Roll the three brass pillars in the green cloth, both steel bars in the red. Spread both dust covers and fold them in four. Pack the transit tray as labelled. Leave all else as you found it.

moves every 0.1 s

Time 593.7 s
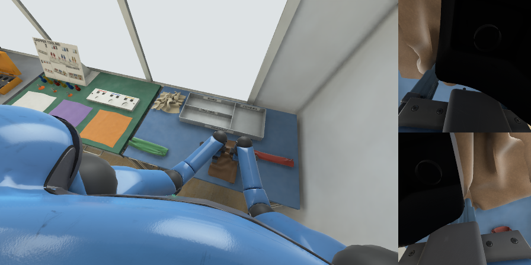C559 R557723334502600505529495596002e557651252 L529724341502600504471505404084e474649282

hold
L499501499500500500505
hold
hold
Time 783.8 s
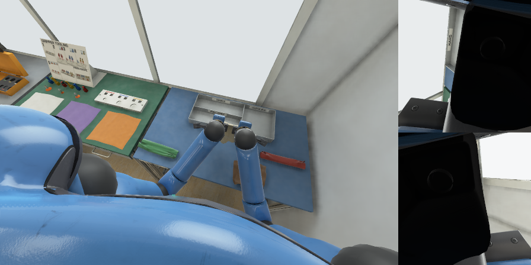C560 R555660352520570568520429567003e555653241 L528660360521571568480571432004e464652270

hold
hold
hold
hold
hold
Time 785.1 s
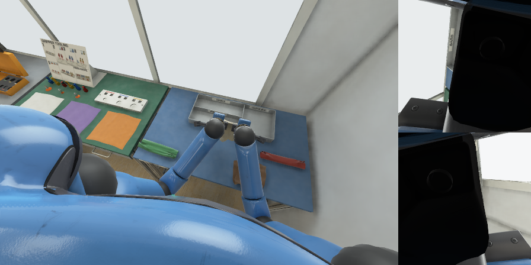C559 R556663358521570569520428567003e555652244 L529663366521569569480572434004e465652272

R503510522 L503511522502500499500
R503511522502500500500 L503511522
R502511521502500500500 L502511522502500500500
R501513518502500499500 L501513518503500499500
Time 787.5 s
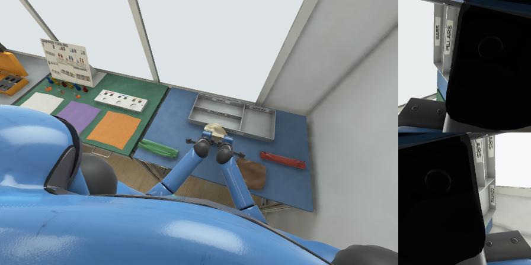C560 R544697357523560577517420557003e555653237 L517697365523560576482580442004e453653259

R492511488 L493510489501500499500
R492510489501500500500 L492511488
R492510488 L492510488501500500500
R493510488 L492510488501500500500
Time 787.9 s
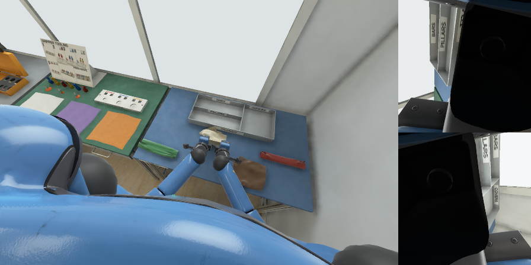C560 R541702351523559577517419557003e556653233 L514702360523559577483581443004e450653255

R493510488 L492510488
R493510488501500500500 L492510488
R492510487 L493509488501500500500
R492509487 L493510487
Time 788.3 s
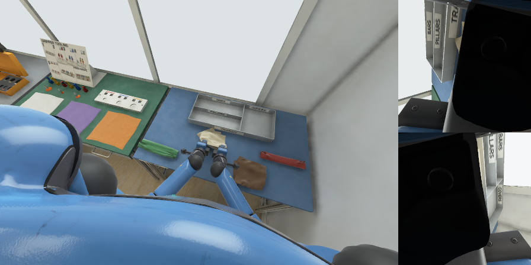C560 R537707346523558578517419556003e557653230 L510706354523558578483581444004e446653251

R493509488 L493509487
R493510488 L492509487
R493510487501500499500 L492509488
R493509487 L493510488501500500500
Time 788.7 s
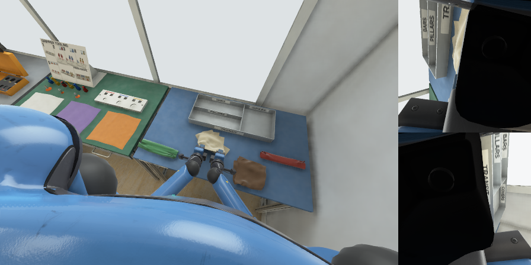C560 R534711340524558578517418555003e558653228 L507711349523558578483581444004e442652247

R493509487 L493510487
R493509488 L493509487
R493509488 L493508488
R494508488 L494508489
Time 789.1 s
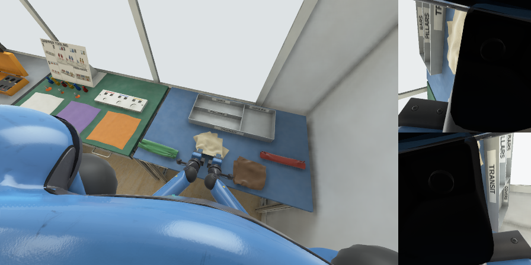C560 R531715335524557578517418555003e559653227 L504715343523558578483582445004e439651244

R495507489 L494508489
R495507490 L495507490
R495506491 L496506491
R496505491 L496505491
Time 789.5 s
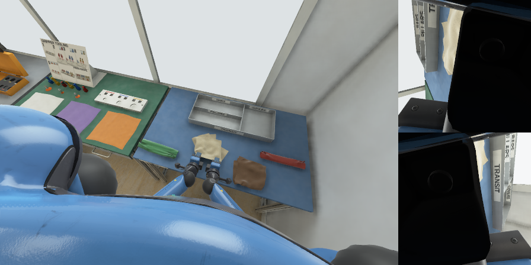C560 R529718331524557578517418555003e560653226 L502718339523558578483582445004e436650243

R496505491 L496505491
R497506491 L496505491
R497506492 L496505491
R497504493 L497505492
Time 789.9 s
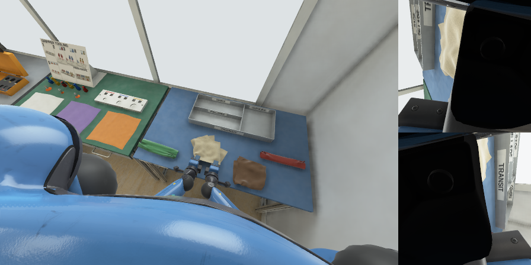C559 R527720327524557578517418555003e560653225 L500720335523558578483582445004e434649242

R497503493 L497504494
R498503495 L498503496
R499502497 L499502497
hold
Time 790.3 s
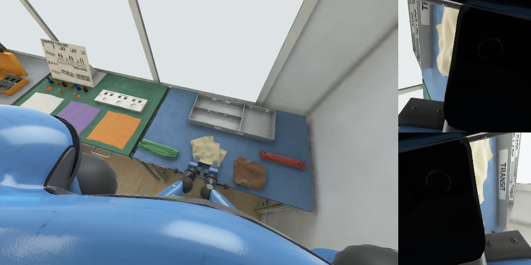C559 R527721325524557578517418555003e561653225 L499721333523558578483582445004e433649242

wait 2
R500500500
R500499501 L500498501
R501497503 L501496502
R502494505 L502493505
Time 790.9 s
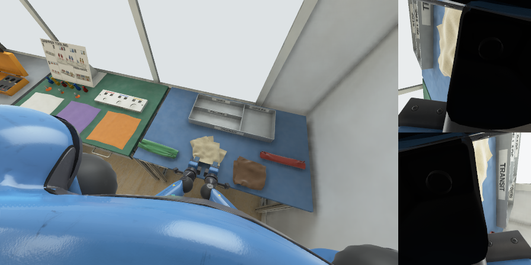C559 R527720326524558578517418555003e561653225 L500720334523558578483582445004e433649241

R503490508 L503490509
R503486512 L503486512
R504483514499500500500 L504483514
R505481515 L504482515499500500500
